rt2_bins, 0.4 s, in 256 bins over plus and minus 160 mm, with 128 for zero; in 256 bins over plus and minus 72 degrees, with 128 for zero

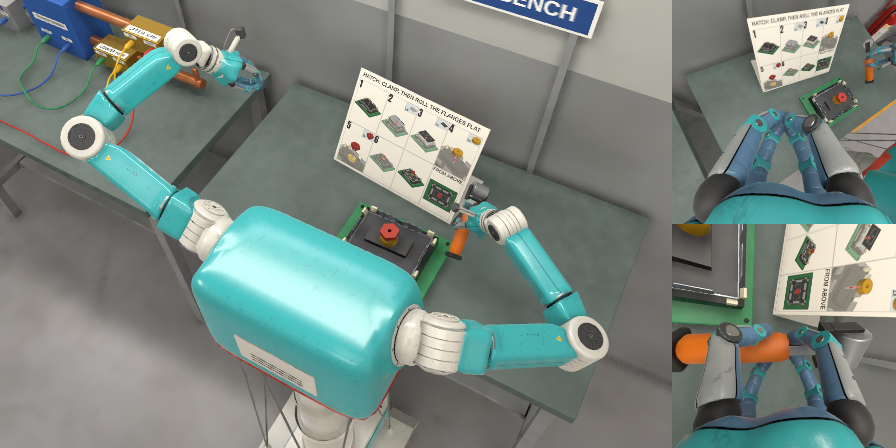R 482 -179 182, 45 51 -73, 81 -58 9, 29, tips 0 -26 122, 14 0 122, 0 16 122, -28 0 122. L 422 384 448, 53 -46 -71, 13 -78 61, 0, tips 0 4 123, 6 0 124, 0 -5 124, -6 0 123. Base. Camera -478 -401 1522, 48 31 -82, 50 -87 -4

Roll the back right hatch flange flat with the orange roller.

0 166 166 184 152 89 131 226 128 128 128 128 128 128 129 128 128 128 128 128 129 140 199 116 132 139 255 128 128 128 128 128 128 128 128 128 128 128 128 128 128 128
